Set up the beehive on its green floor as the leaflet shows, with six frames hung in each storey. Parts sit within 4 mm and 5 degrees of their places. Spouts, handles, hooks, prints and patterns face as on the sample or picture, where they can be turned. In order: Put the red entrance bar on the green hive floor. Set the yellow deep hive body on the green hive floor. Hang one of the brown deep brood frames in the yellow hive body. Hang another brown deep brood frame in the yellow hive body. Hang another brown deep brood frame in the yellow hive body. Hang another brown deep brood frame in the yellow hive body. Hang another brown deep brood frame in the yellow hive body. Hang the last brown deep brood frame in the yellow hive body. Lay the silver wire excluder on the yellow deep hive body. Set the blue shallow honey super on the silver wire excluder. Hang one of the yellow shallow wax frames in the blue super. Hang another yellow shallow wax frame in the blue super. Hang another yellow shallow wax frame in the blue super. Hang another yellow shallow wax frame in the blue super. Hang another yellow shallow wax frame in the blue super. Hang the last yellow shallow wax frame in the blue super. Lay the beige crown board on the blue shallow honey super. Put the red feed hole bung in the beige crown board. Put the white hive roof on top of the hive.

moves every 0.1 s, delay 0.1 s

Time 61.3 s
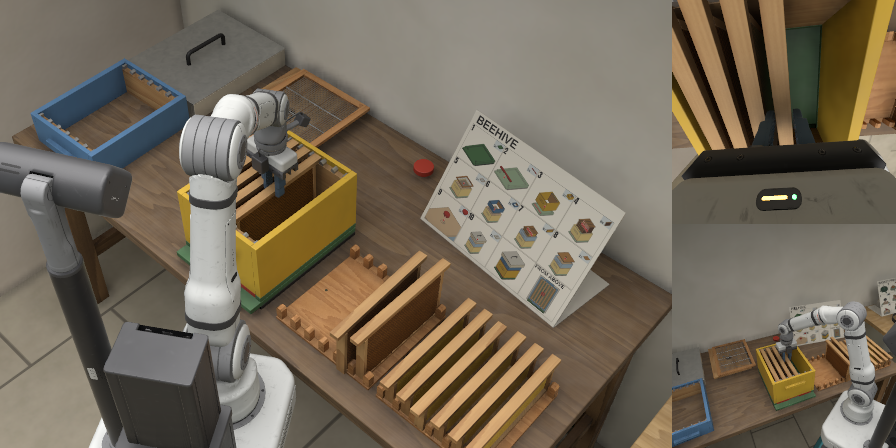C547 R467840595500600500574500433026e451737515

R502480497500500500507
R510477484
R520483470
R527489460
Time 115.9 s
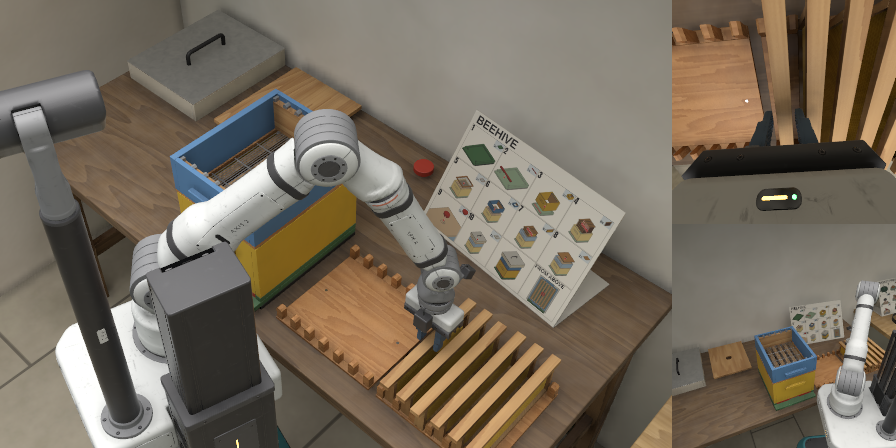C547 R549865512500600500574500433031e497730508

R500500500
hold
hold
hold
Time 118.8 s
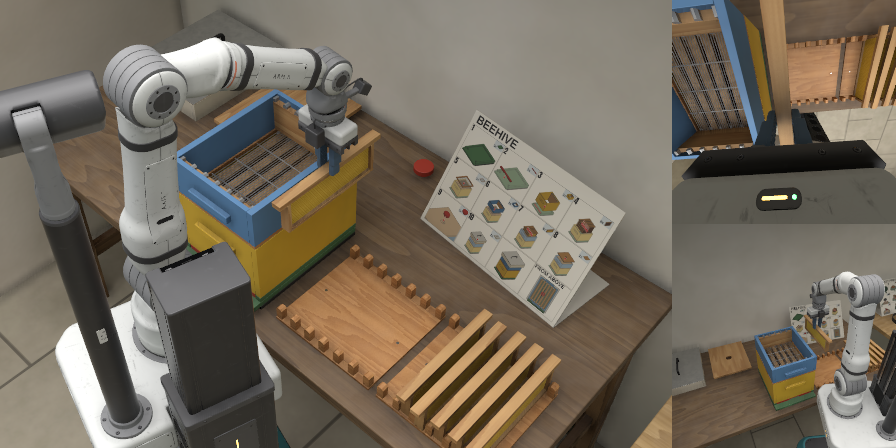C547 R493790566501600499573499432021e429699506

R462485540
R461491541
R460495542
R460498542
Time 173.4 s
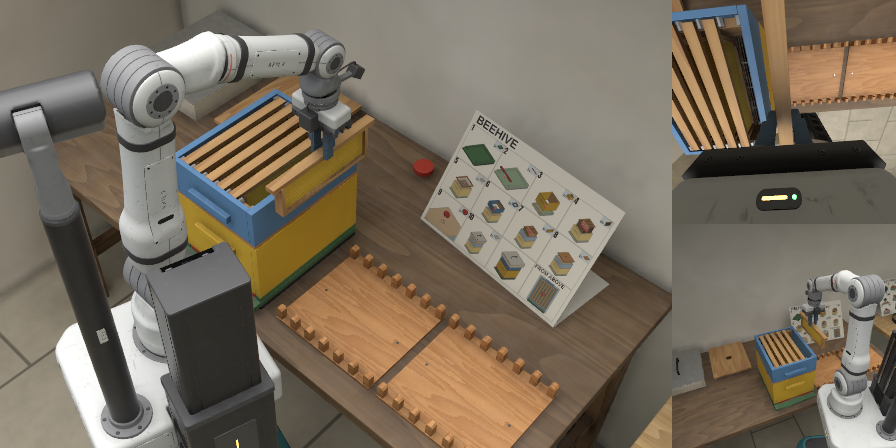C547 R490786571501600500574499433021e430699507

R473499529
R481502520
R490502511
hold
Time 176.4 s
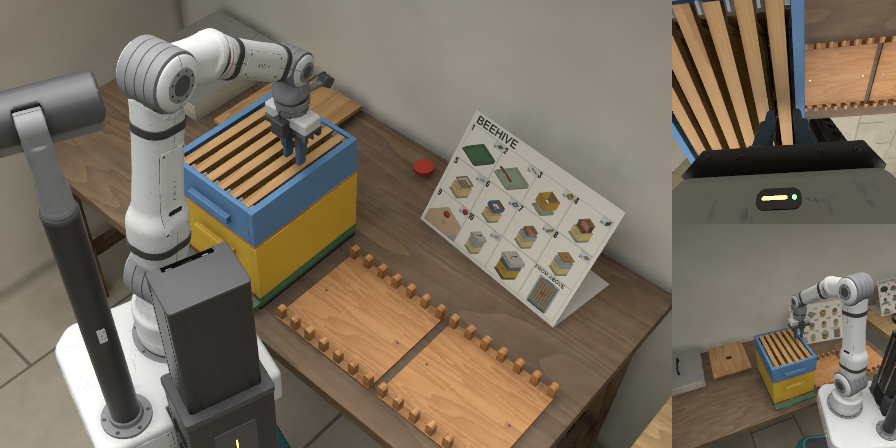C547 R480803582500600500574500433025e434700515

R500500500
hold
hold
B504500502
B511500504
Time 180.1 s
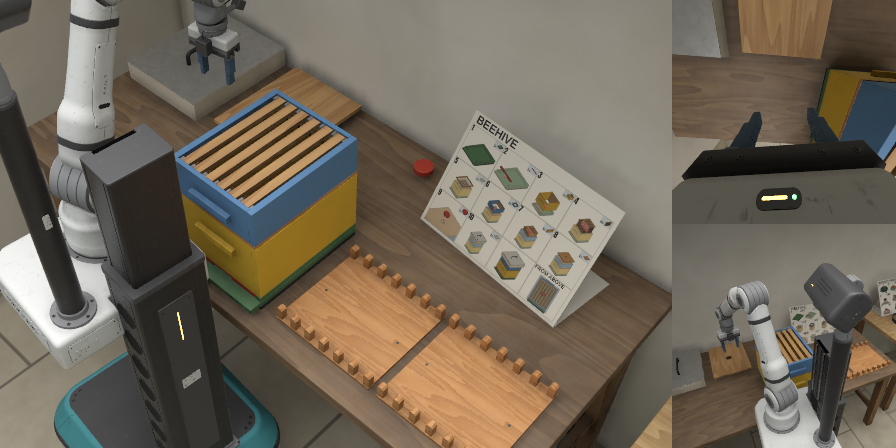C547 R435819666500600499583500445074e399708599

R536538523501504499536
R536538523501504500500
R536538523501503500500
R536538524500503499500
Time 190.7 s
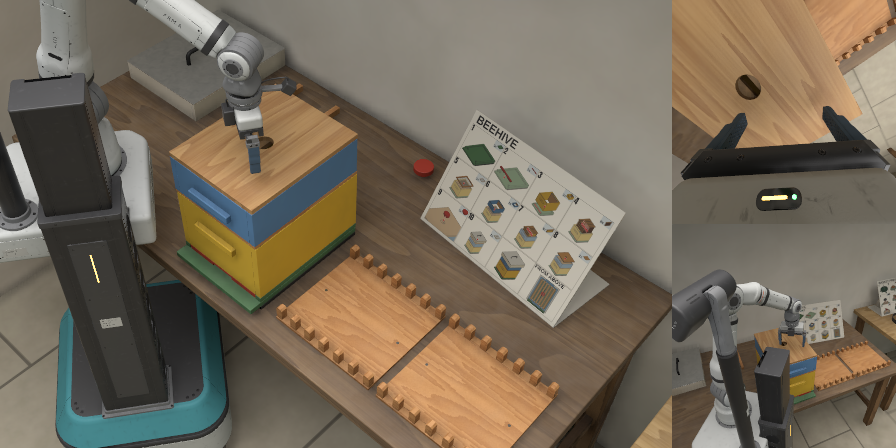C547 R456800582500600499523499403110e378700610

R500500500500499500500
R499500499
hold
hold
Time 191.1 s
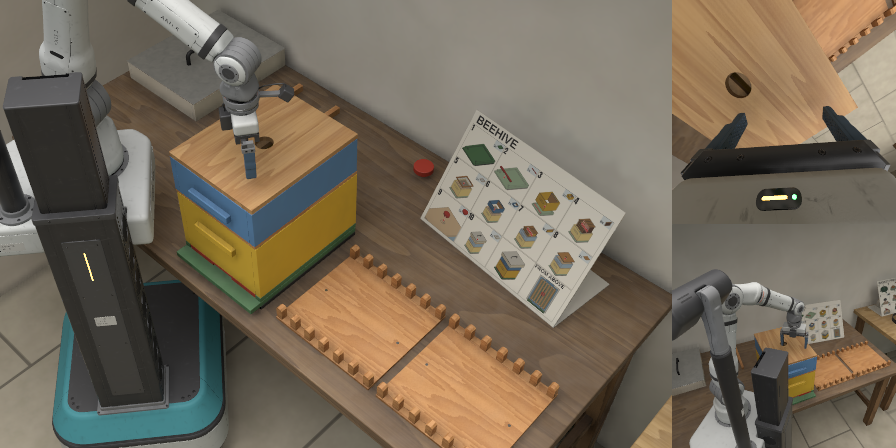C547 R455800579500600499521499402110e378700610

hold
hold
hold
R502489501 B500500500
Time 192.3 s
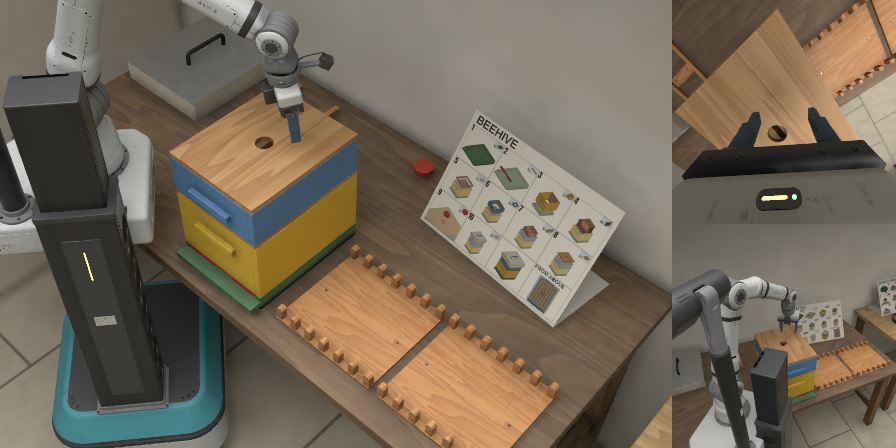C547 R482797600510599503527500404069e392703612

R548506538502496494500
R548507537502497494500
R548510537502496494500
R547515536502496495500
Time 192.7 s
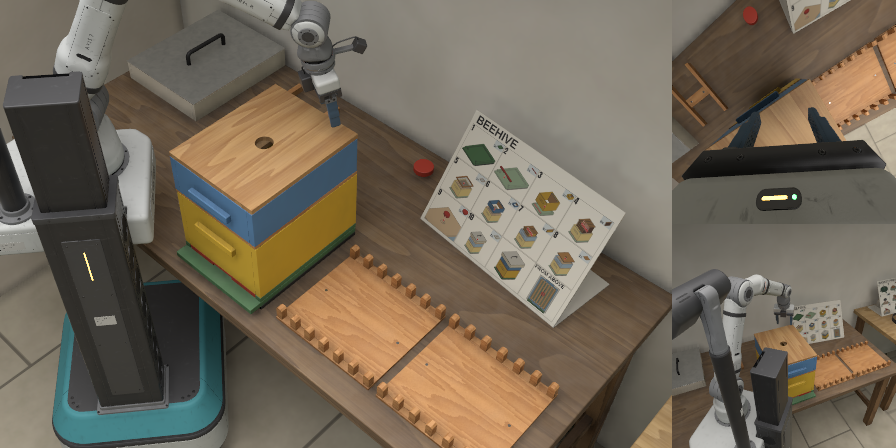C547 R502800615518598506533500405069e405708615

R545520535502497495500
R543527533502497495500
R540533530502497494500
R537538528502497495500
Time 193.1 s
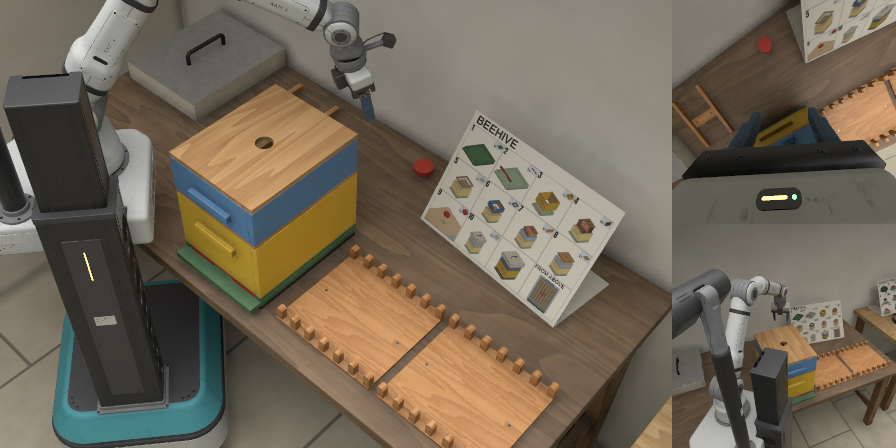C547 R519810629523597510537501407069e420717620

R535541527502497495500
R534543526502498496500
R533545524501498496500
R531546523501498496500
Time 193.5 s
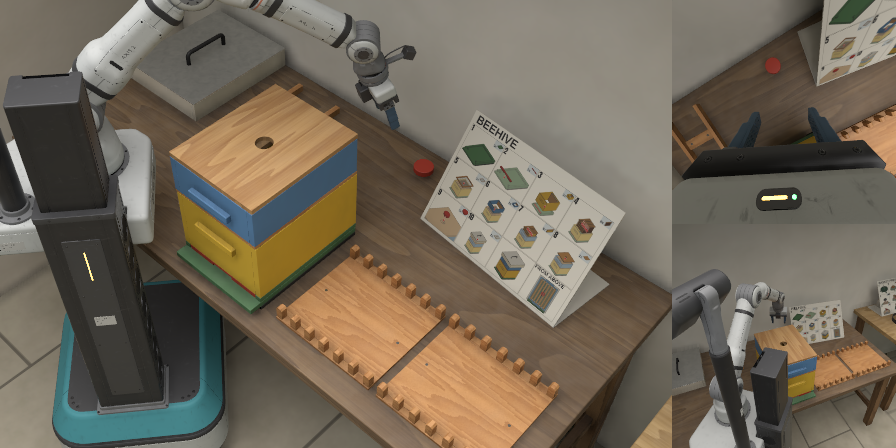C547 R533827640528595513540501408069e435730624

R529548522501497496500
R527549521501498496500
R527550520501498496500
R527549520502498496500
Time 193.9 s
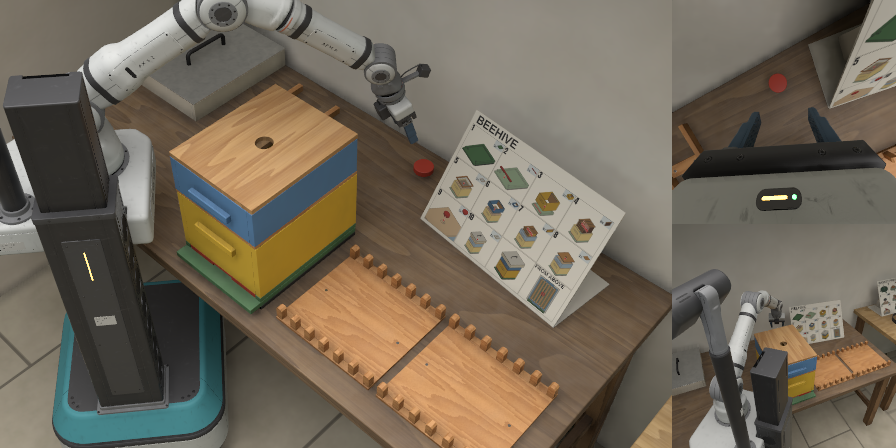C547 R545847649532594515543500410069e446746629

R527549520502498496500
R525548519501498497500
R523546517501498497500
R516537512
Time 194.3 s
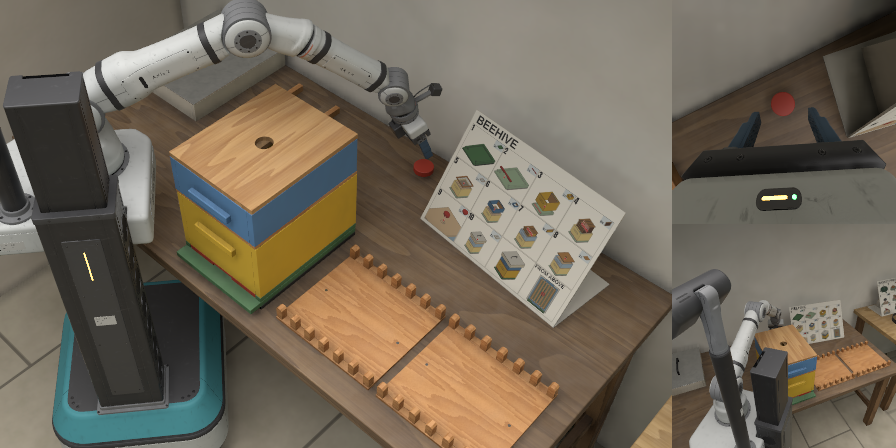C547 R555866658535592518546500411069e455765633

R509527506
R504513502
R501505500500500499500
hold
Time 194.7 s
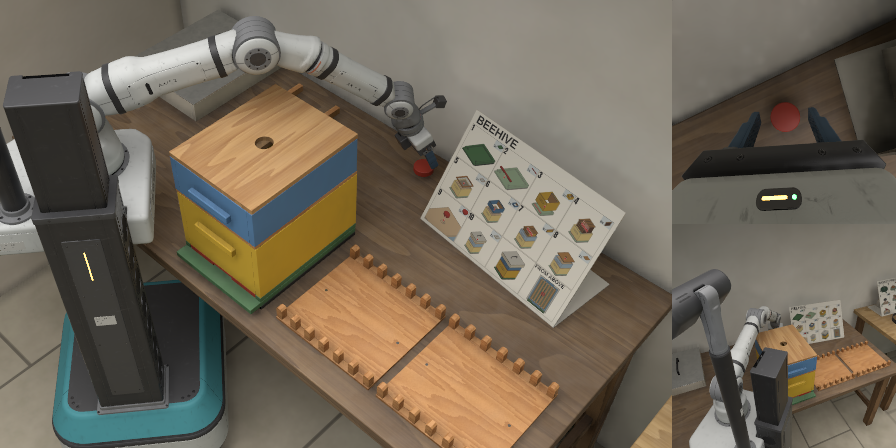C547 R557873659536592518546500411069e458773634

hold
R500509500
R500519499
R500524499
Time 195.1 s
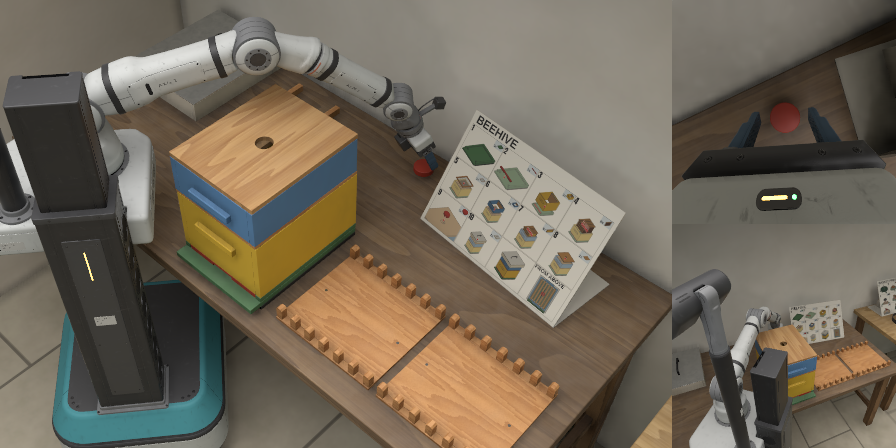C547 R557877659536591518546500411069e458775634

R501520500
R500512500
hold
hold
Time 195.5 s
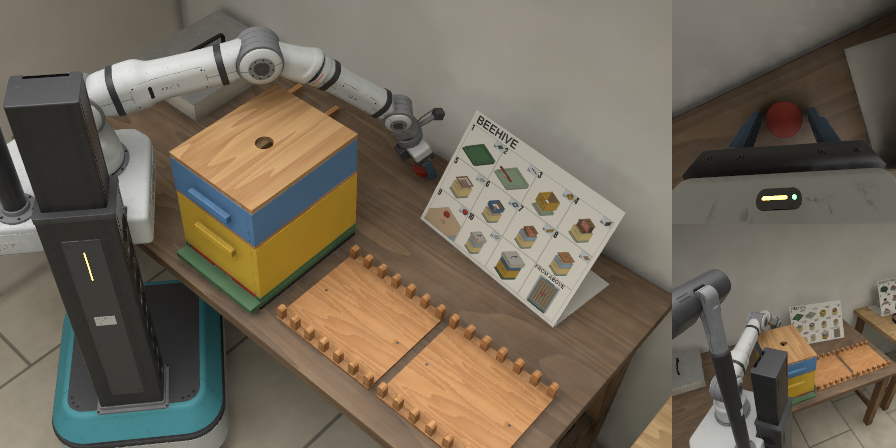C547 R557883659536591518546500411069e459779634

R500500500500500500460
R500500500500500500460
R500500500500500500460
R500499500500500500460
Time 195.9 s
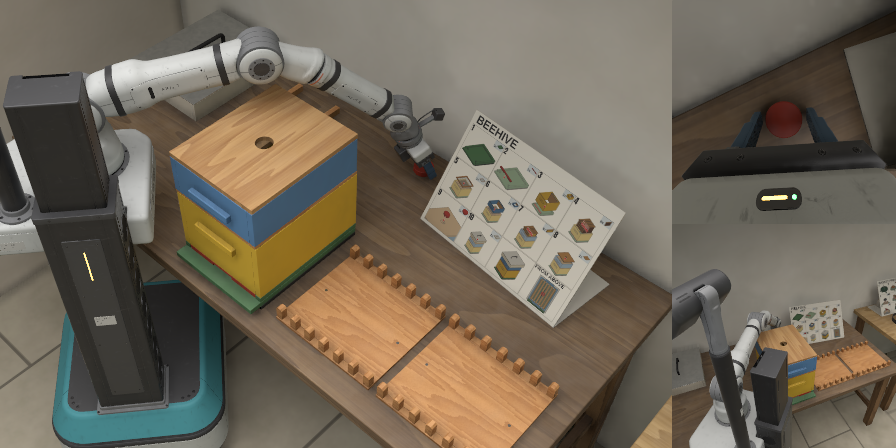C547 R557883659536591518546500411054e459779634

R500500500500500500460
R500500500500500500490
R500498500500500500490
R500488500500500500490
R499476499
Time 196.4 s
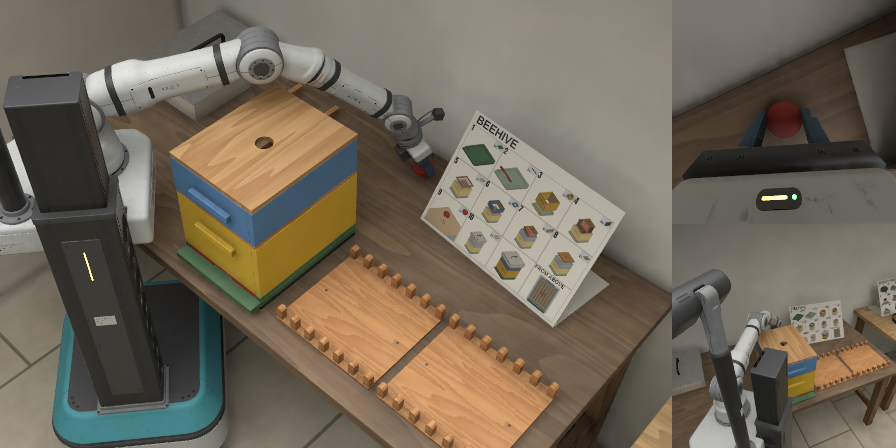C547 R557882659536591518546500411050e459778634

R493461496
R487451492
R480446487
R476448484
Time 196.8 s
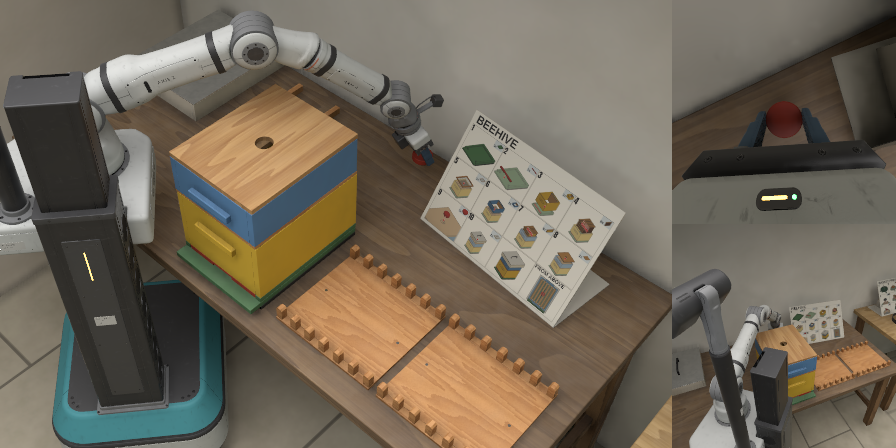C547 R554866657537591518546499411050e454760632

R474449483
R474448483
R474448483
R473449483
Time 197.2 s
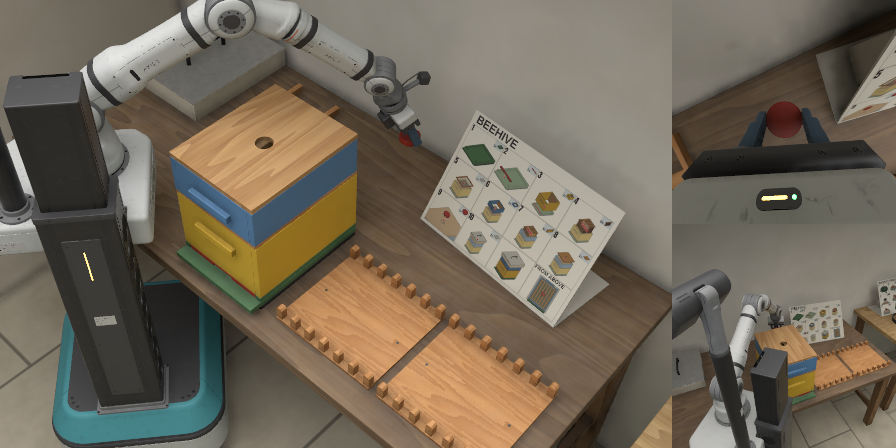C547 R543845650537591519546499411050e442740628

R472450482
R470451481
R468454479
R465457477
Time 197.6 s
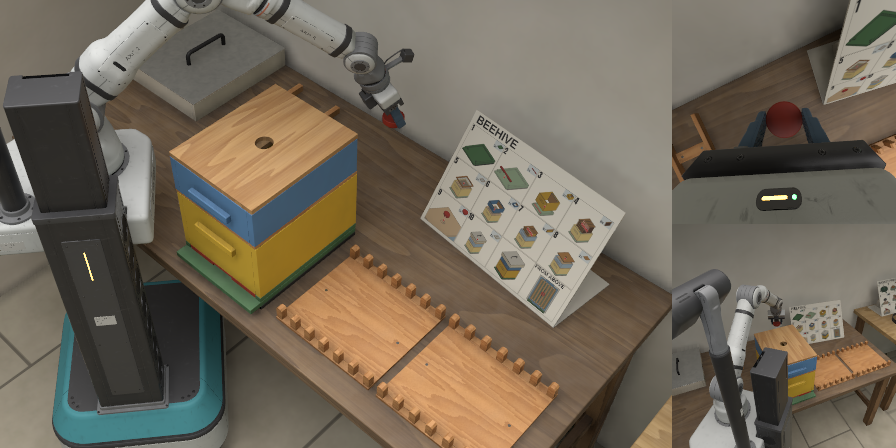C547 R531824642537591519546499411050e428723623

R463460476
R461462475
R459465474
R458468472
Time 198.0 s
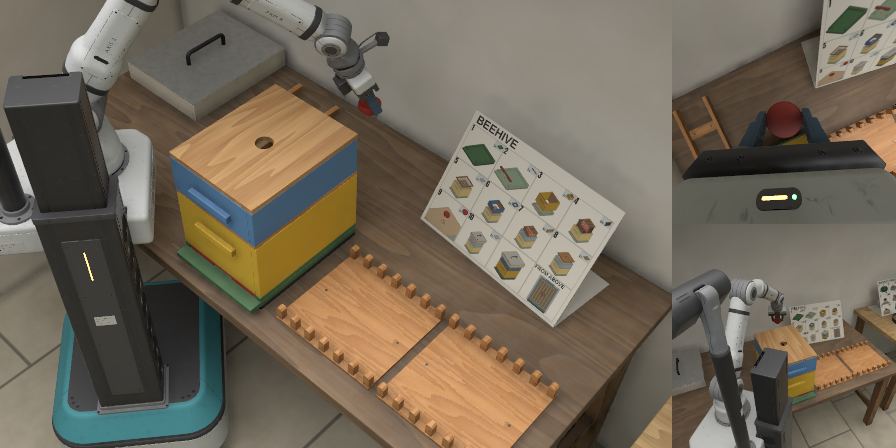C547 R516808632537591519546499411050e410711618

R455473471
R453479470
R451486469
R450492468
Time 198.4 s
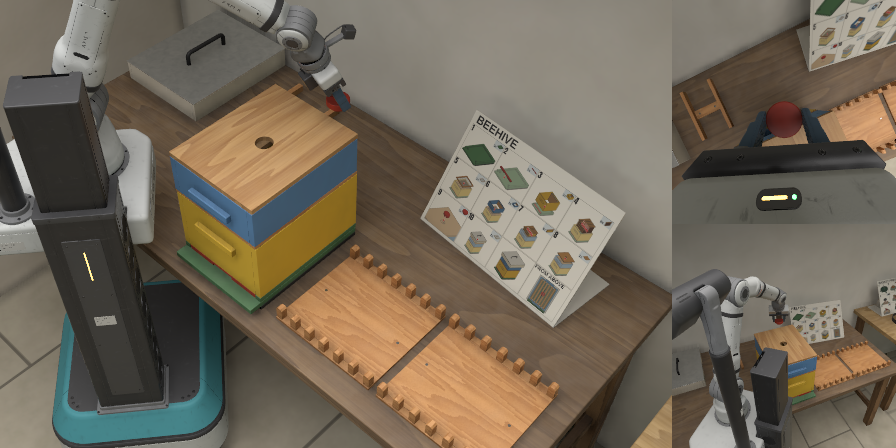C547 R497798620537591519546499411050e391703614

R450497467
R450500467
R452502468
R455503470
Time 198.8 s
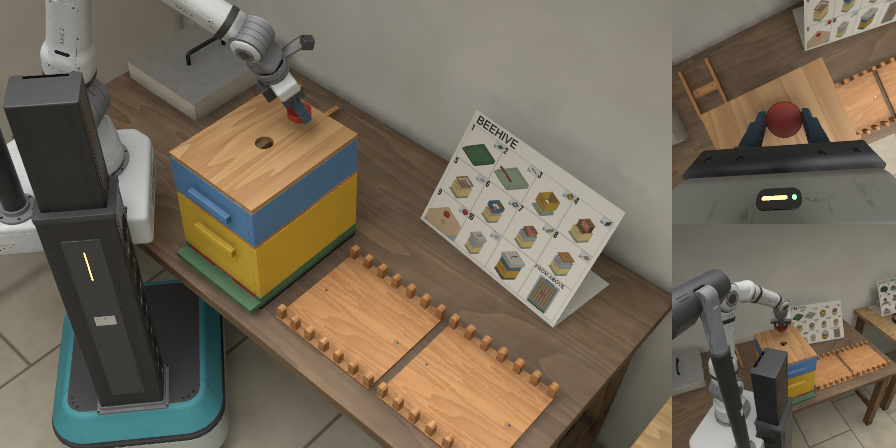C547 R477797607537591519546500411050e374699614

R464503477
R475504484
R488503491
hold
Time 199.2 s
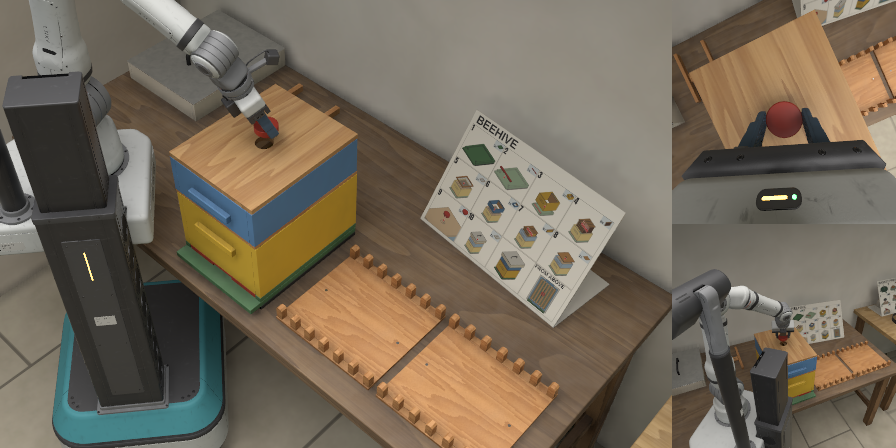C547 R464798599536591519546500411050e367699615

hold
hold
R500509501501500498500
R500517501502500497500
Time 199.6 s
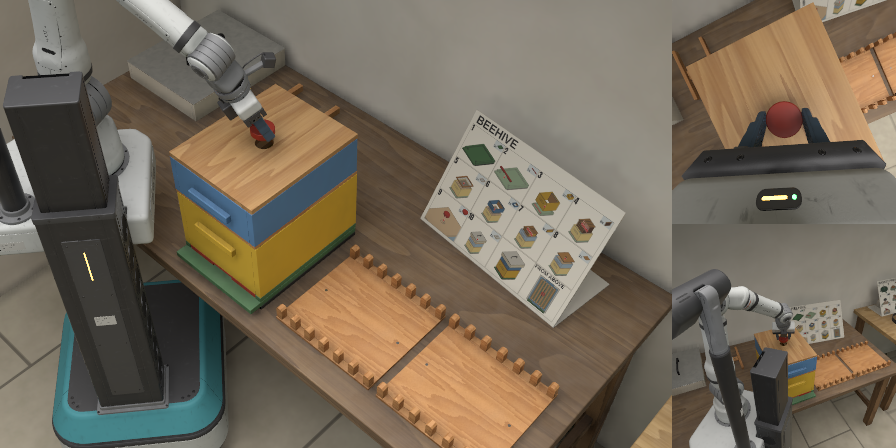C547 R463799598536591518546499411050e367699615

R500519500
R501515500
R501515501
R502517501
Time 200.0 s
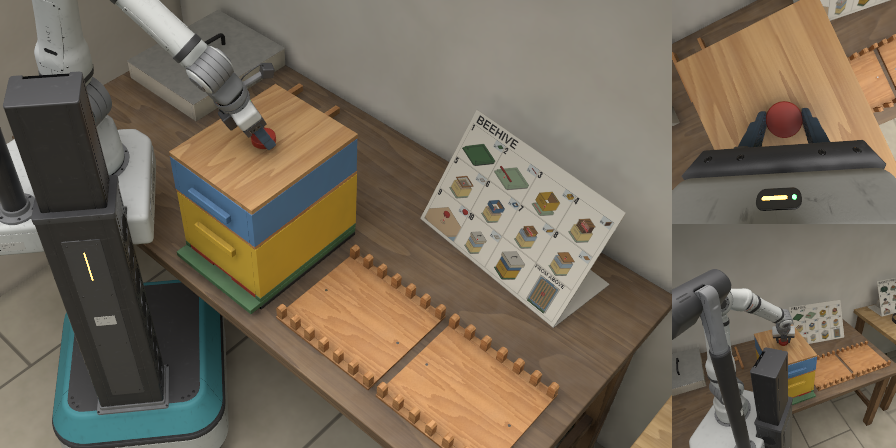C547 R464805598539590520546500411050e371699613

R502515501
hold
hold
R501509501
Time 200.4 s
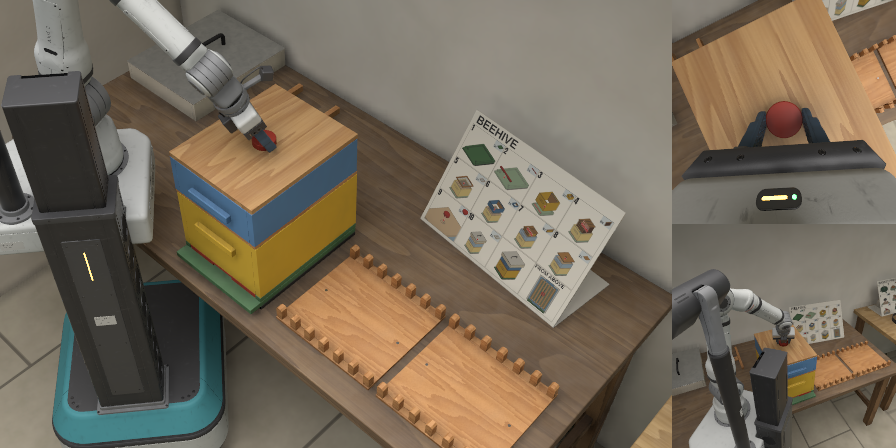C547 R464806598540589520546500411050e371699613

R500505500
R499502500
R499500500
R499498500
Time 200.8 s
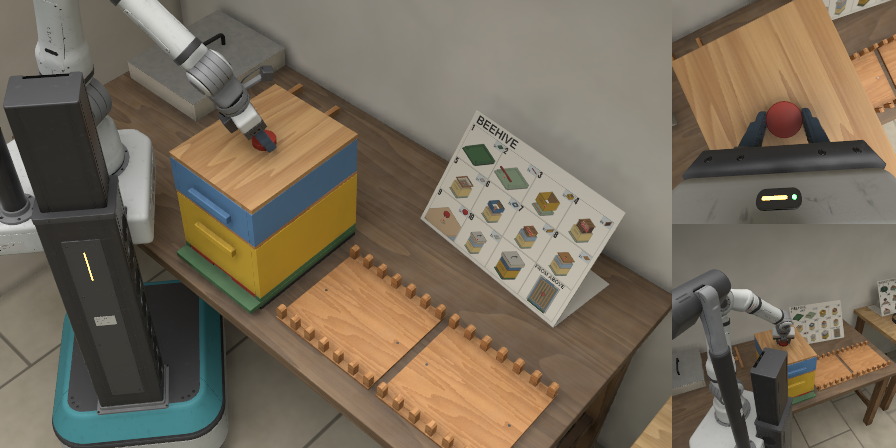C547 R464806598539590520546500411050e371699614

R499497500
hold
hold
hold
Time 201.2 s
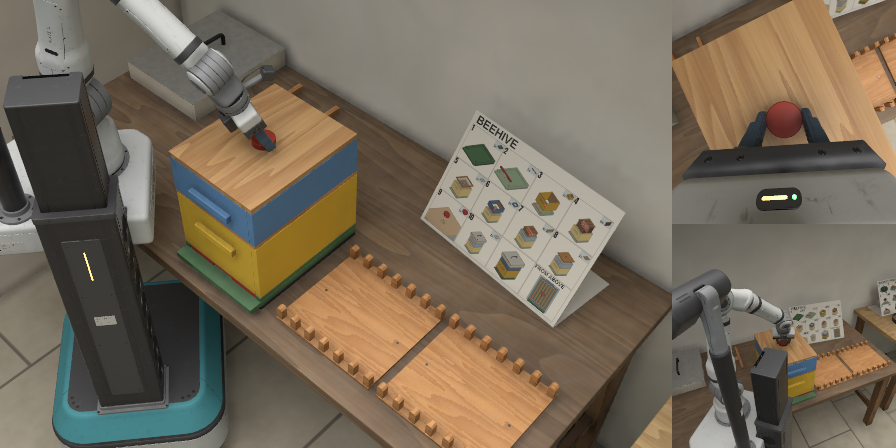C547 R464806598538590520546500411050e371699614

R500501500
R500504500
R500502500
R500500500500500500514
hold
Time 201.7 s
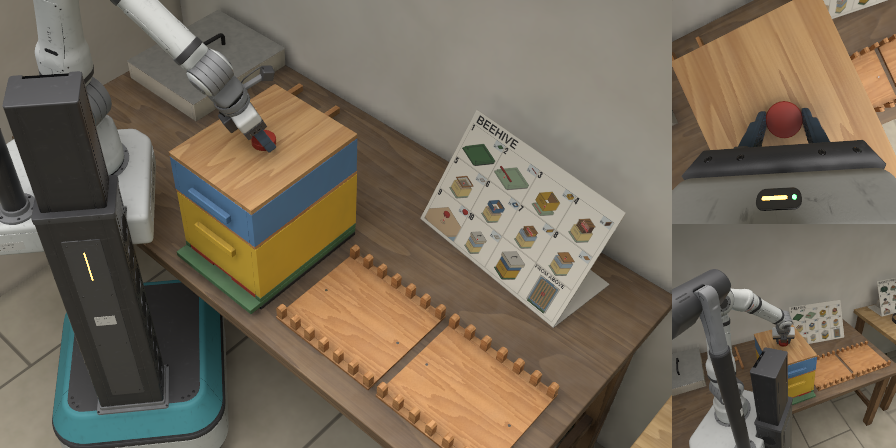C547 R464806598539590520546500411050e371699613

hold
hold
hold
hold
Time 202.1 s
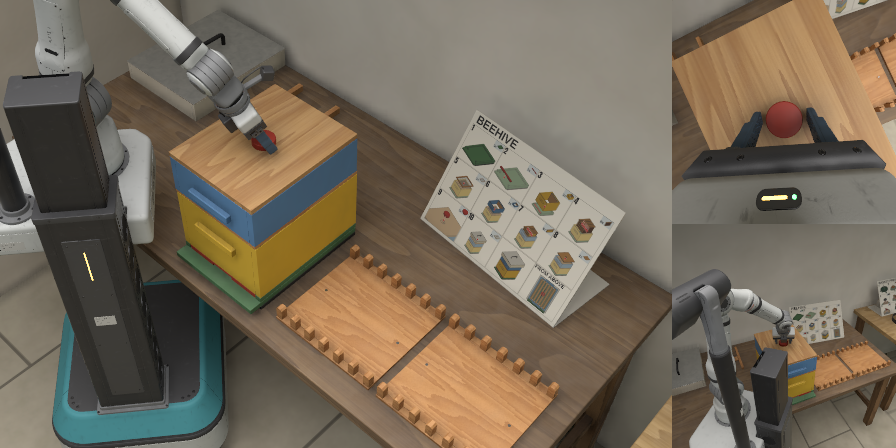C547 R464806598539590520546500411064e371699613

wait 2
R499489501
R498478505500500500470
R493476521499498501500
R487482539498497503500
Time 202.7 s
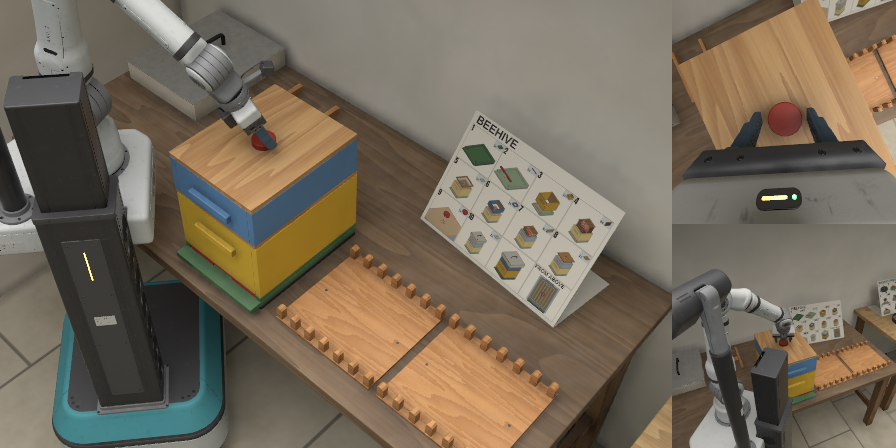C547 R463801600539590520546500411061e365699616

R483491552497497503500
R481498556498497503500
R481504557498496504500
R482507557498496504500
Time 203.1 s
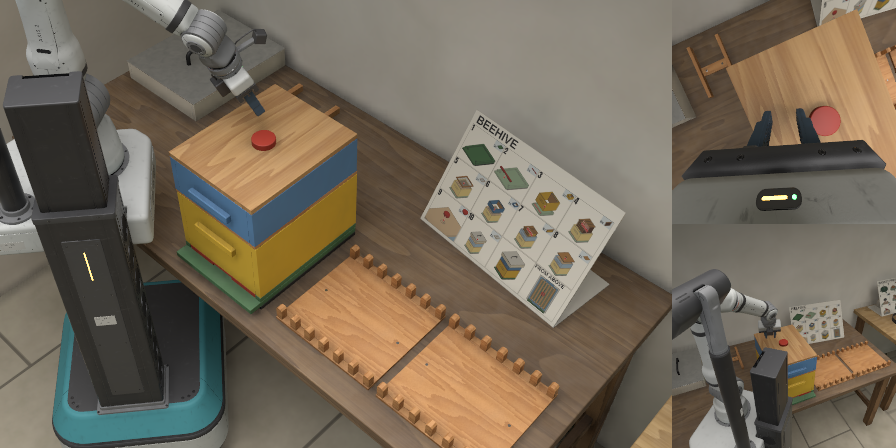C547 R456798620534592518550498414034e355699617

R482509557498496504500
R481511556498497504500
R482514556498497504500
R482517556498496503500
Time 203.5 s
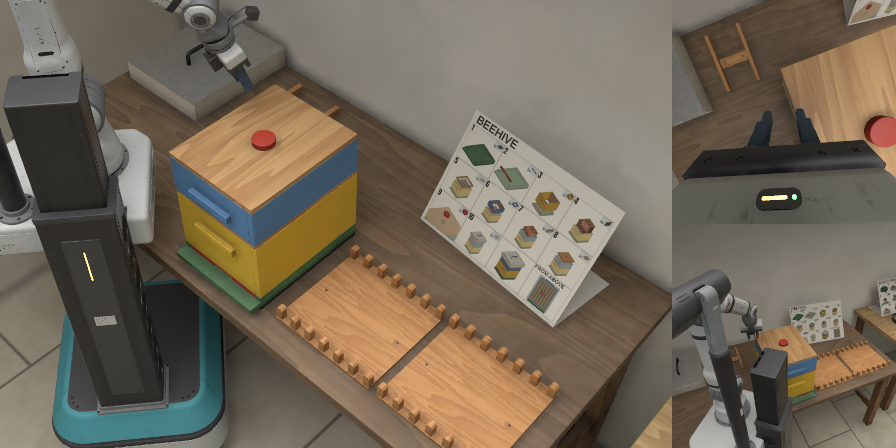C547 R448801643528595515554497416034e355699614

R482520555498496504500
R482522554498496504500
R483523553499497504500
R483524554499497503500
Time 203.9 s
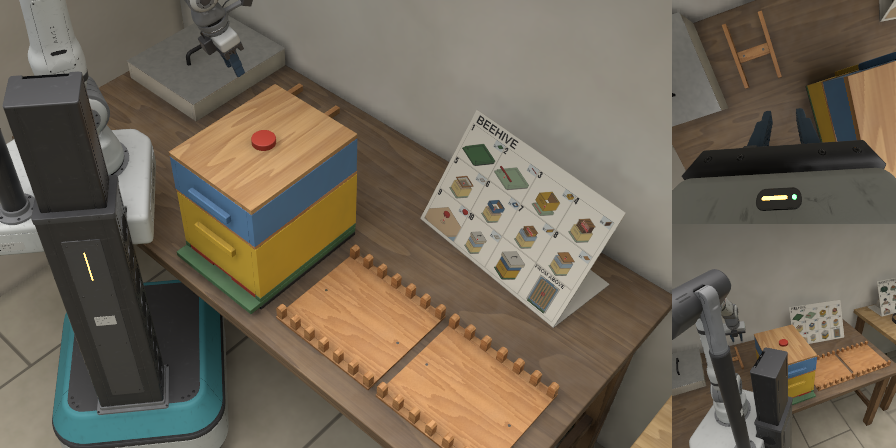C547 R441809665523596513558497419034e365699618

R483524554498497504500
R482524554498496504500
R483524553498496504500
R482524553498496504500
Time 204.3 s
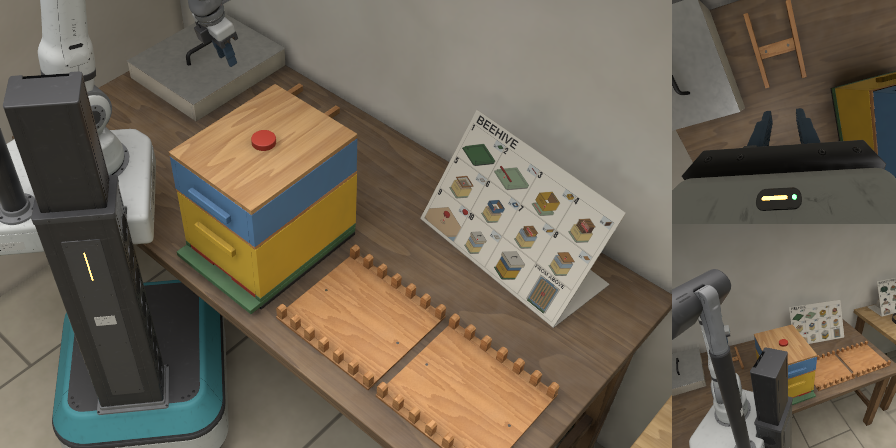C547 R434819687518598511562497422034e376701632

R483524553498497504500
R483524553498497504500
R483524553498497504500
R483524553499496504500
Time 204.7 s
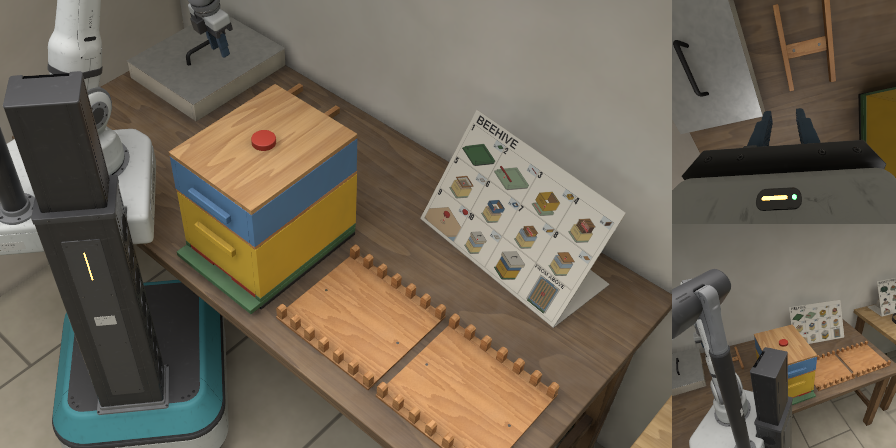C547 R427828708513599508566497425034e383707650

R483524553499496503500
R483524553498497503500
R483524553498497504500
R483524553498497504500
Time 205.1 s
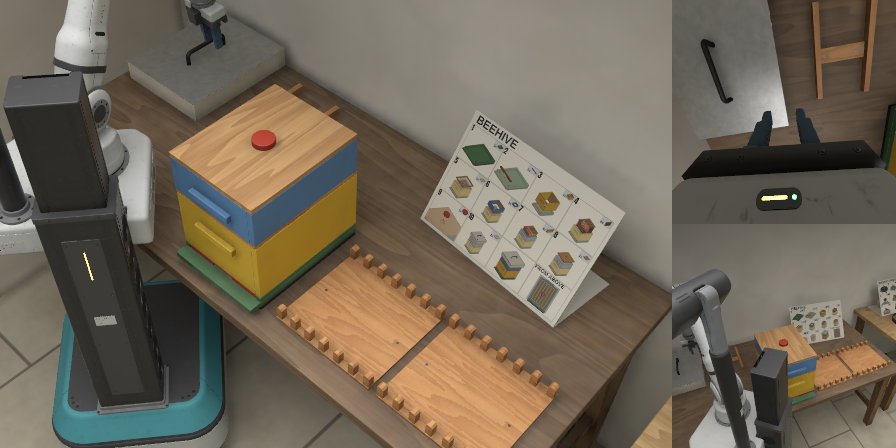C547 R420837730508600505569498428034e386717669

R483523552498497504500
R483523552498497503500
R484522551498496503500
R485521546499497503500
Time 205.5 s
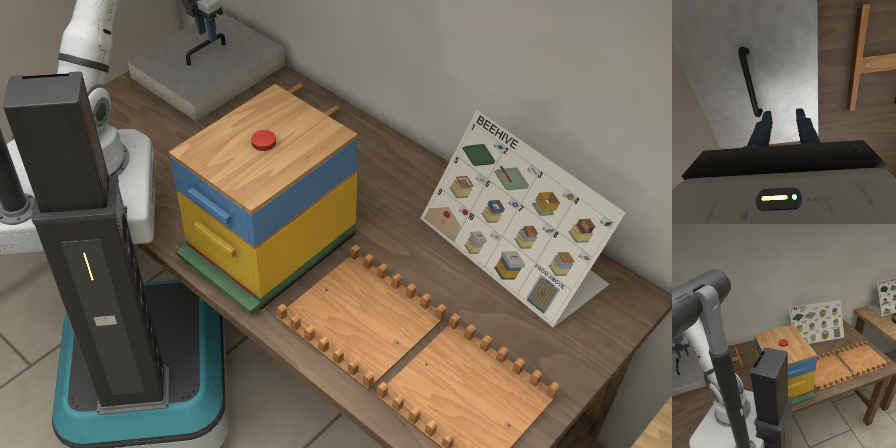C547 R413847751503600501572498431034e386730686

R489520532499498503500
R494518518
R498511507
R499504502
